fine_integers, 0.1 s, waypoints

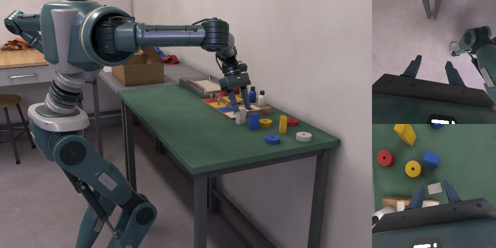R 506 -309 844, 3 -42 -91, -100 -7 0, 48. L 128 396 702, 8 -3 -100, -31 -95 0, 60. Base. Camera -447 -1420 1305, 51 79 -34, 84 -54 -1
50600,-30910,84445,20623,-19149,4524,4795,12774,39569,70196,30823,-4850,1350,6031,0,0,0

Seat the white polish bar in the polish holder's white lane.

50624,-30924,82693,20634,-19139,4535,4795,12783,39562,70204,30822,-4850,1351,6031,58,-49,3
